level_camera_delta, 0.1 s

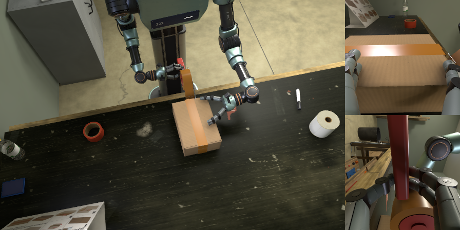R -16 1245 953, 99 1 17, -1 -99 11, 16, tips 0 -18 146, 12 15 146, -12 15 146. L 107 1200 669, -95 22 -21, -20 7 98, 126, tips 0 75 145, 12 -74 147, -12 -75 146. Base. Camera 1318, -5 88 47, 100 5 0

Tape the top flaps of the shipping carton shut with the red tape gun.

R498498511499501500485t500529485i500481492m500478490 L501506503500501499500t500506497i500501500m500508503 B500500500
